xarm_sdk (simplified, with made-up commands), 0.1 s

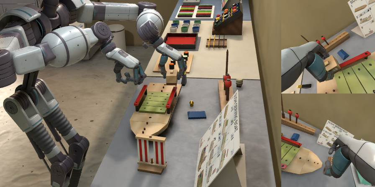R 585 -225 285, 2 1 -100, 100 -8 2, 16, tips 24 32 133, 26 84 135, 9 54 93. L 668 127 182, 1 -1 -100, -99 -16 -1, 46, tips 21 -21 153, 34 -88 154, 9 -87 154. Base. Camera 1179 -1624 1000, -33 83 -45, 94 34 -6
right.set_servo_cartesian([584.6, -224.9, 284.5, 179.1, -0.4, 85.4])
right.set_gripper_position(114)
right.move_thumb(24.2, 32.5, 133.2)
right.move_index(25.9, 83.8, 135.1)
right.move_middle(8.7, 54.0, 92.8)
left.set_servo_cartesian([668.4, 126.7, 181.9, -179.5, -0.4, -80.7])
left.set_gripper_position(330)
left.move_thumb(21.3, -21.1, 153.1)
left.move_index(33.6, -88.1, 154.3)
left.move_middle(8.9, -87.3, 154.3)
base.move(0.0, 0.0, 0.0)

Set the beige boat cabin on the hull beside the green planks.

right.set_servo_cartesian([584.7, -224.9, 285.4, 179.1, -0.3, 85.4])
right.move_thumb(24.3, 32.1, 133.2)
right.move_index(25.8, 83.7, 135.2)
right.move_middle(8.7, 54.0, 92.9)
left.set_servo_cartesian([627.9, 163.8, 168.9, -179.8, -0.1, -82.7])
left.set_gripper_position(226)
left.move_thumb(23.1, -45.5, 148.3)
left.move_index(32.4, -76.3, 151.5)
left.move_middle(8.2, -74.6, 150.3)
